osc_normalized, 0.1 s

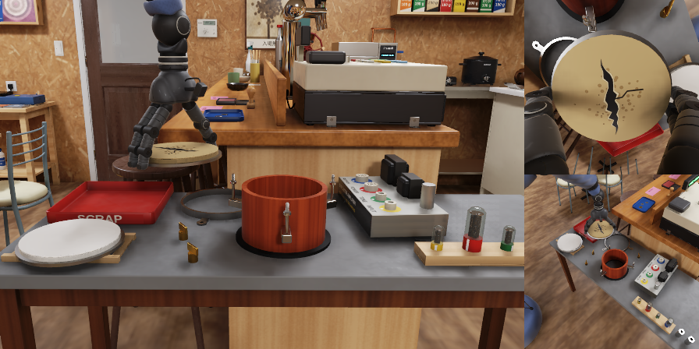R 532 -797 152, -1 -1 -100, -33 94 0, 152, tips 0 -103 170, 15 103 171, -15 102 171. Base. Camera -358 -455 369, 82 -51 -27, -53 -85 1

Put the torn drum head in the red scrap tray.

[0.119, 0.085, -0.002, 0.000, 0.000, 0.000, -1.00, 0.000, 0.000, 0.000, 0.000, 0.000, 0.000, 0.000, 0.000, 0.000, 0.000, 0.000, 0.000]
